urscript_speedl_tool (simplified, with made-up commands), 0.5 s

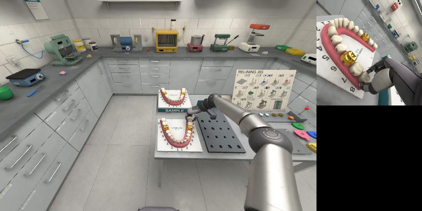R 208 536 452, 0 100 0, -98 0 22, 17, tips 14 18 104, 13 58 106, 6 38 53, -8 36 47. Base. Camera 567, 0 67 74, 100 0 0

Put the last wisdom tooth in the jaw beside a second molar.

speedl(in_tool([0.003, -0.001, -0.083, 0.00, 0.00, 0.34]), a=5)
rq_move(149)
set_thumb([-0.001, -0.018, 0.000])
set_index([0.000, 0.022, 0.000])
set_middle([-0.002, -0.002, 0.015])
set_ring([0.000, -0.004, 0.014])
set_base([0.000, 0.000, 0.000])
